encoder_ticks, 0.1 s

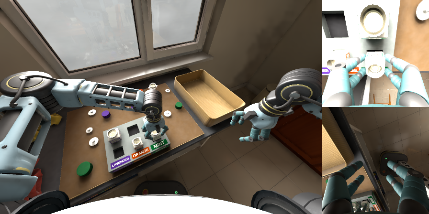R joints 113 93 -103 136 -84 97 39, 324 -323 193, 0 0 -100, -100 -9 0, 53, tips 19 -35 131, 19 34 131, -19 34 131, -19 -34 131. L joints 93 24 -104 114 -93 77 23, 363 25 92, 0 0 -100, 40 -92 0, 38, tips 19 26 130, 19 -28 131, -19 -27 131, -19 27 131. Torso joints 635. Base. Head 0 51. Camera 129 -1 580, 63 0 -78, 0 -100 0
3330,3104,874,3600,1093,3153,2489,53,19,-35,131,19,34,131,-19,34,131,-19,-34,131,3110,2322,863,3344,996,2922,2313,38,19,26,130,19,-28,131,-19,-27,131,-19,27,131,635,0,0,2048,2046,2627

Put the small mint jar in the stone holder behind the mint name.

3330,3104,874,3600,1093,3153,2490,53,19,-34,131,19,35,131,-19,35,131,-19,-35,131,3109,2323,862,3344,996,2924,2316,23,19,11,127,19,-3,123,-19,-2,123,-19,3,123,635,0,0,2048,2046,2627
